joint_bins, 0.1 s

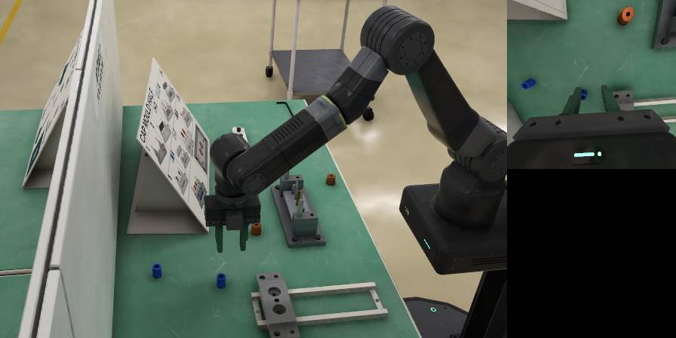R joints -15 52 68 0 60 106, 652 96 79, -1 0 -100, -100 1 1, 38. Torso joints 444. Base. Camera 797 1026 917, -16 -81 -56, -99 17 4

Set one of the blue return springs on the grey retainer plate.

125 134 121 128 130 131 88 128 128 128 128
